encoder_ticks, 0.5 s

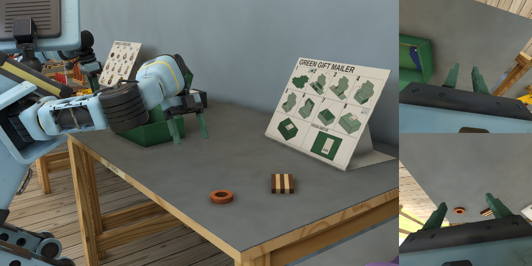R joints 148 67 -100 112 -97 114 -58, 471 -443 106, 0 -43 -91, 99 12 -6, 89. L joints 153 58 -91 121 105 -98 64, 451 260 153, 16 1 -99, 0 100 1, 30. Torso joints 261. Base. Camera -157 -1509 473, 50 82 -28, 84 -54 -6
3737,2813,910,3323,943,3344,1387,89,3790,2708,1009,3426,3247,937,2777,30,261,0,0,2048

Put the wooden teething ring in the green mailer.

3779,2922,826,3195,849,3358,1403,90,3790,2707,1009,3426,3247,937,2777,30,260,0,0,2048
